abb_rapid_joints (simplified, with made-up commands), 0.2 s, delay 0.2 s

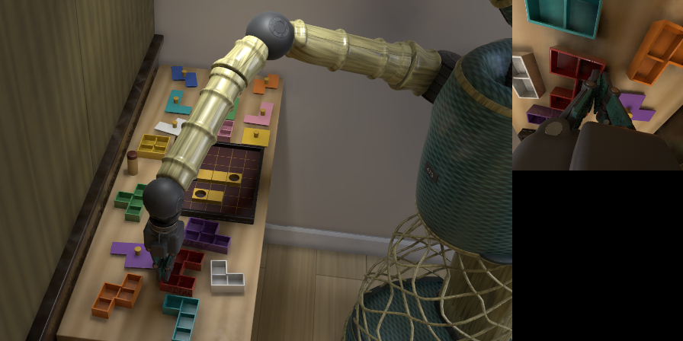R joints 110 8 51 71 -56 -66 -14, 886 40 32, 0 -1 -100, 88 -47 0, 2. Torso joints 541. Camera 1086 1117 1291, -27 -71 -65, -95 29 7
MoveAbsJ [110.1,8.1,50.5,70.7,-56.5,-66.1,-13.9], v10, fine, tool0;
g_MoveTo 2.4;
Set_torso [540.8];

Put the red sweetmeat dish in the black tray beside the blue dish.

MoveAbsJ [110.3,8.3,50.6,70.9,-56.4,-66.0,-13.9], v10, fine, tool0;
g_MoveTo 0.0;
